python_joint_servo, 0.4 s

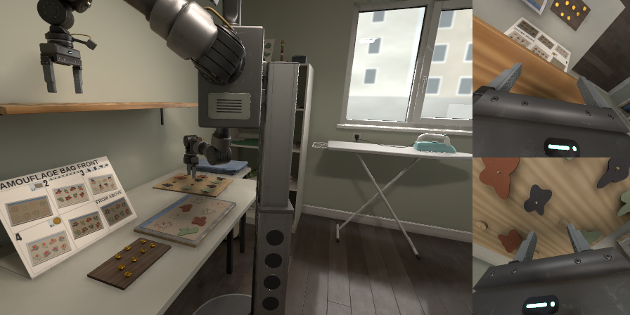R joints 4 5 53 93 0 -100 -89, 302 -566 64, 0 0 -100, -58 81 0, 60. L joints 125 8 -112 84 -78 36 163, 550 99 540, 0 0 -100, 0 100 0, 110. Torso joints 878. Base. Camera 14 881 524, 1 -97 -23, -100 -2 2
right.servo_j([0.071, 0.087, 0.925, 1.630, 0.005, -1.741, -1.553])
right.gripper.move(0.060)
left.servo_j([2.186, 0.143, -1.963, 1.461, -1.354, 0.636, 2.837])
left.gripper.move(0.110)
torso.move(0.878)
base.move(0.000, 0.000, 0.000)

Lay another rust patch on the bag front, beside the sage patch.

right.servo_j([0.134, 0.255, 1.069, 1.386, 0.032, -1.671, -1.541])
left.servo_j([2.186, 0.144, -1.963, 1.462, -1.354, 0.636, 2.837])
